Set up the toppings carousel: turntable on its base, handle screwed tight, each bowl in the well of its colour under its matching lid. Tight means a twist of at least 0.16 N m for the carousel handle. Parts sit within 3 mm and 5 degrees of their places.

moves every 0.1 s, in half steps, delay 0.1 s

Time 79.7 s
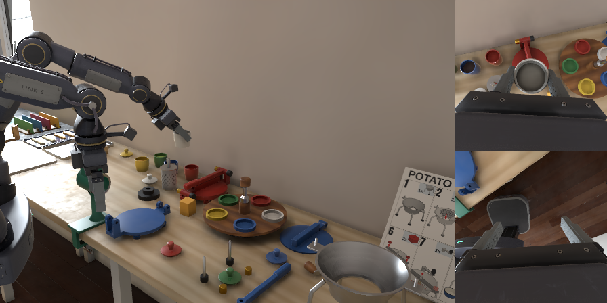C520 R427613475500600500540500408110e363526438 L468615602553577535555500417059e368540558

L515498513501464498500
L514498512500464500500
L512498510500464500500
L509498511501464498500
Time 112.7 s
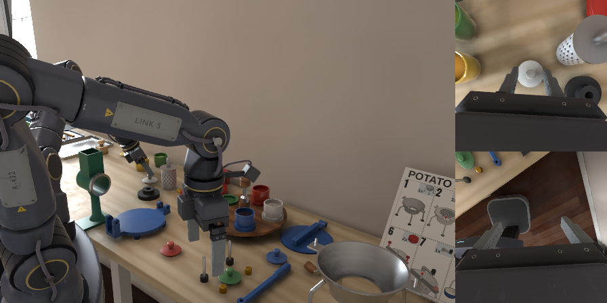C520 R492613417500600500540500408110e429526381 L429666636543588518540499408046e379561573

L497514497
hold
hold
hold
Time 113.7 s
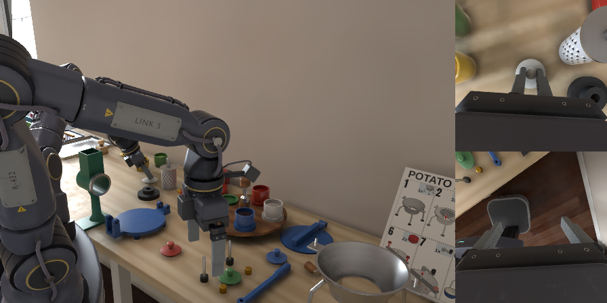C520 R492613417500600500540500408110e429526381 L429668636543588518540499408018e379562574

L498462499500498500500
L498426499500496500500
L500402497500494500500
L504392495500494500500
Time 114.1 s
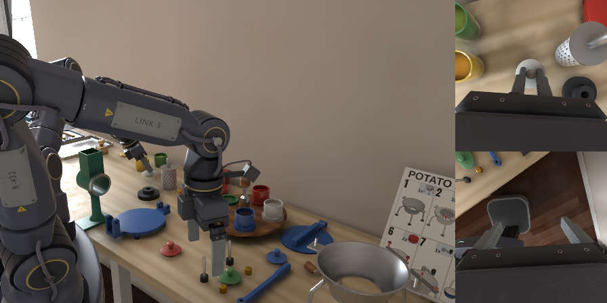C520 R492613417500600500540500408110e429526381 L429655636543588519542499409018e379554569

L504388495500492500500
L506388492500490500500
L512386489500490500500
L517390486500492500500
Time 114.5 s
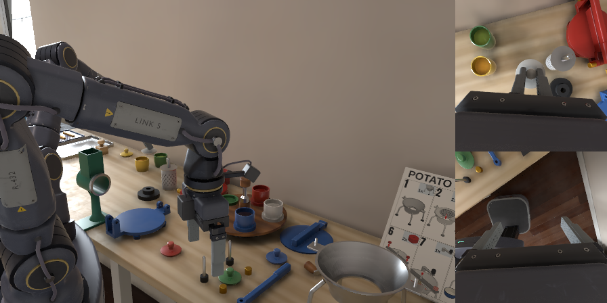C520 R492613417500600500540500408110e429526381 L430634635541588522548500412018e380545560

L525396479500490500500
L534402469500490500500
L550412456500490500500
L563430446500490500500
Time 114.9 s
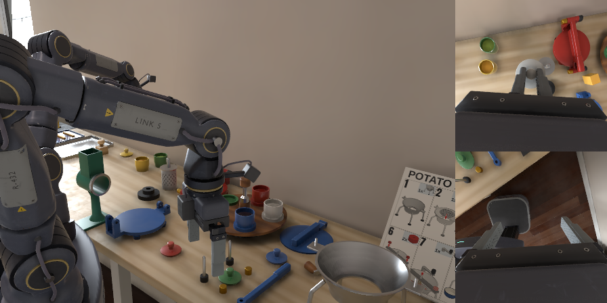C520 R492613417500600500540500408110e429526381 L438610629539588525555500416018e380534548

L577454437500488500500
L579476433500488500500
L585488430501490498500
L586496429501490498500
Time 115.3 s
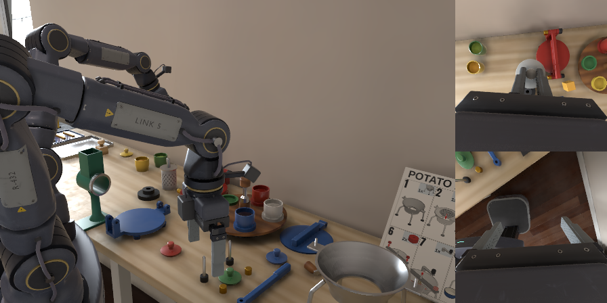C520 R492613417500600500540500408110e429526381 L453604617537589528561500421018e382532543

L583502429498488499500
L582504430498488499500
L583506429500488500500
L585506430500488500500
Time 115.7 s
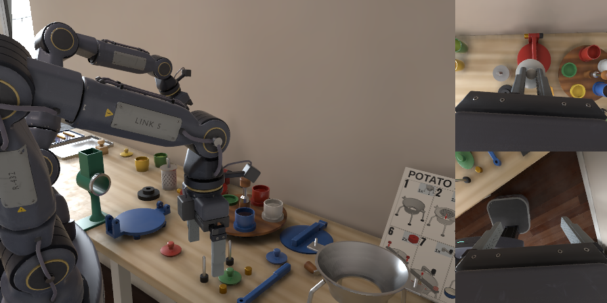C520 R492613417500600500540500408110e429526381 L474605600534588532568500427018e391531540

L585508430500488500500
L582508430498490499500
L585508427500490497500
L583508429501488498500
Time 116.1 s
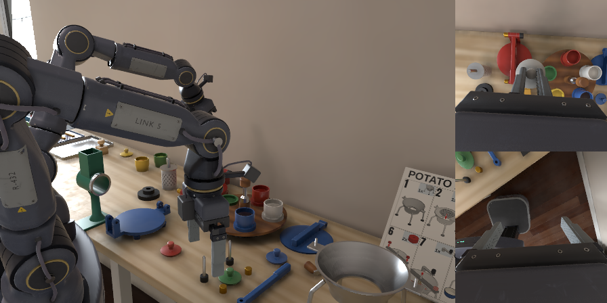C520 R492613417500600500540500408110e429526381 L491607587532588534573500432018e401532538

L582510430500488500500
L585510430500490500500
L583512432500490500500
L582514430500490500500
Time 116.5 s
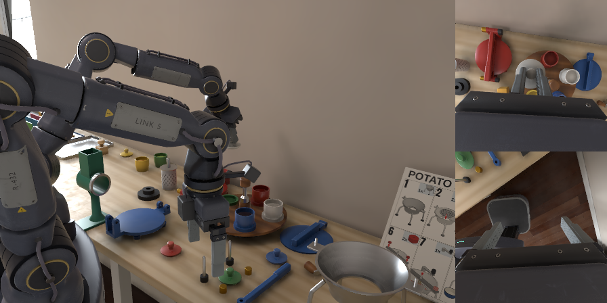C520 R493613417500600500540500408110e429526381 L512610570528589537579500439018e421538530

L579518433500490497500
L581524432500490497500
L578534435500490500500
L573546438500492500500
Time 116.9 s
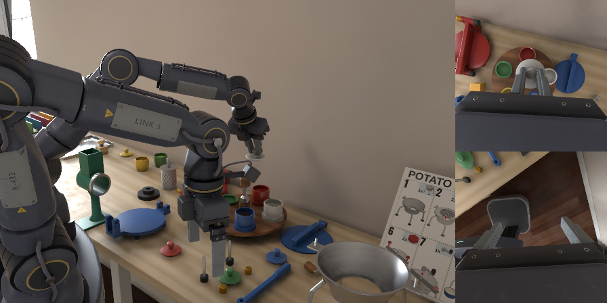C520 R493613417500600500540500408110e429526381 L530615555525589539584500446018e438548522

L557566451501492498500
L540582465501492498500
L523576482498494499500
L508560494498496499500
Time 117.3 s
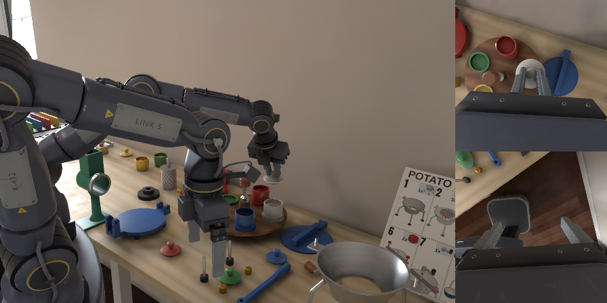C520 R493613417500600500540500408110e429526381 L540631547523588541587500451018e450561516

L498532499
hold
hold
hold
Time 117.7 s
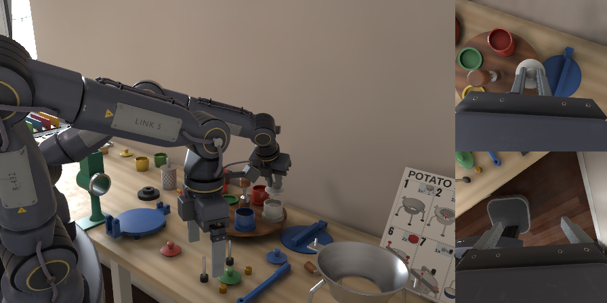C520 R493613417500600500540500408110e429526381 L540636547523588541587500451018e451562516

hold
hold
L497498503
L496498505
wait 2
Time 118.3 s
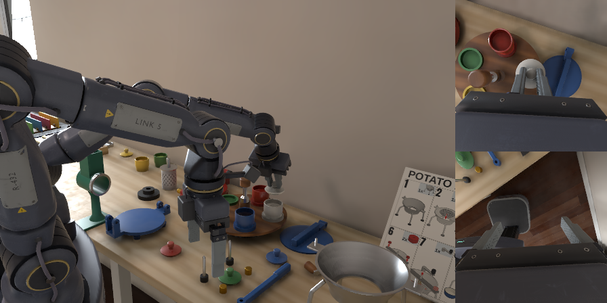C520 R493613417500600500540500408110e429526381 L540636547523588541587500451018e451562516

hold
L496522499
L496544499
L494548500
L497532500
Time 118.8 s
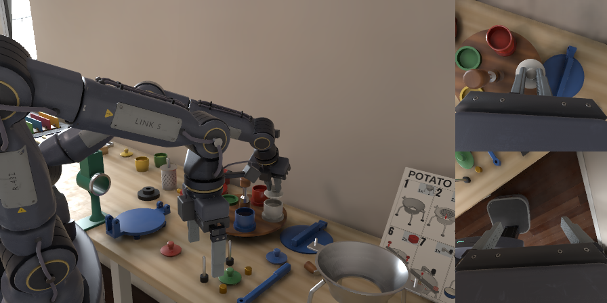C520 R493613417500600500540500408110e429526381 L539642547523588541587500451018e452564516

L497522500
L497518500
L497510500
hold
